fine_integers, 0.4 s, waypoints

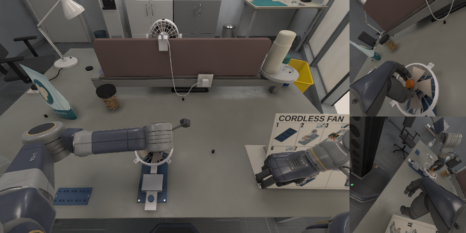R 271 -303 133, 0 0 -100, 0 100 0, 34, tips 15 22 125, 24 71 125, 6 71 125, -10 40 66, -21 39 60. L 434 82 97, 1 -1 -100, -85 -53 0, 31, tips 15 -24 124, 23 -70 125, 6 -70 126, -10 -40 66, -21 -39 59. Base. Head 0 48. Camera 112 -2 623, 67 0 -74, 0 -100 0
27053,-30346,13312,-44,31391,21,3373,1525,2248,12461,2408,7128,12529,636,7114,12508,-1001,4003,6574,-2138,3891,5973,43367,8212,9725,27404,-15263,139,3114,1488,-2387,12415,2348,-6987,12519,606,-7015,12558,-1009,-3999,6576,-2101,-3870,5940,0,0,0,-7,8365

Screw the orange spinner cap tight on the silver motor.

27028,-30313,13311,-41,31391,15,3356,1508,2300,12417,2411,7131,12527,628,7083,12522,-1043,4021,6554,-2087,3900,5938,43245,8300,9686,28356,-13603,-96,3075,1495,-2441,12415,2347,-6992,12517,606,-6918,12556,-1015,-3988,6573,-2090,-3883,5892,-4,18,1,-29,8363
